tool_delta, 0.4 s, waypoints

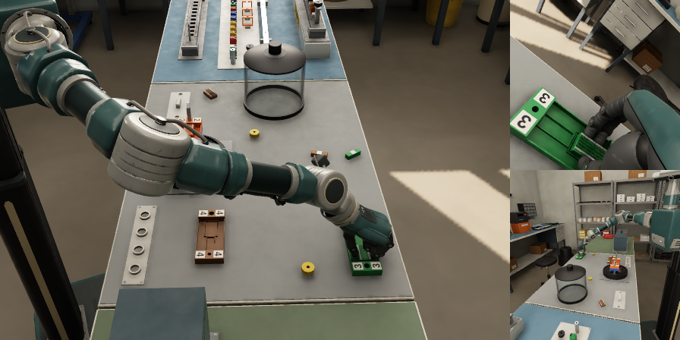R 216 812 707, 1 100 0, 100 -1 8, 19, tips 15 29 124, 24 64 125, 6 63 124, -10 43 55, -22 42 51. Base. Camera 832, 0 65 76, 100 0 0

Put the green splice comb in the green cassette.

R500499498500500499485t501517495i499493498m500493498r500499500l501500500 B500500500
